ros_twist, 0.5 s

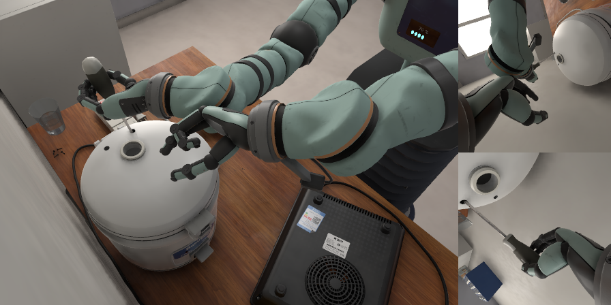R 714 -268 394, -4 -100 -7, 99 -2 -16, 23, tips 13 20 104, 20 57 105, 5 56 105. L 723 -46 427, 85 -25 -47, 28 96 0, 15, tips 13 -20 104, 13 -59 105, 5 -37 62. Camera 834 185 778, -39 -45 -80, -76 65 1

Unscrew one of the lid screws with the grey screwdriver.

right_twist: {linear: {x: 0.003, y: 0.001, z: -0.011}, angular: {x: 0.00, y: 0.02, z: -0.02}}
right_gripper: {position: 0.008}
right_thumb: {thumb_x: 0.000, thumb_y: 0.000, thumb_z: 0.000}
right_index: {index_x: 0.000, index_y: 0.000, index_z: 0.000}
right_middle: {middle_x: 0.000, middle_y: 0.000, middle_z: 0.000}
left_twist: {linear: {x: 0.001, y: 0.000, z: 0.000}, angular: {x: 0.00, y: 0.00, z: 0.00}}
left_gripper: {position: 0.015}
left_thumb: {thumb_x: 0.000, thumb_y: 0.000, thumb_z: 0.000}
left_index: {index_x: 0.000, index_y: 0.000, index_z: 0.000}
left_middle: {middle_x: 0.000, middle_y: 0.000, middle_z: 0.000}
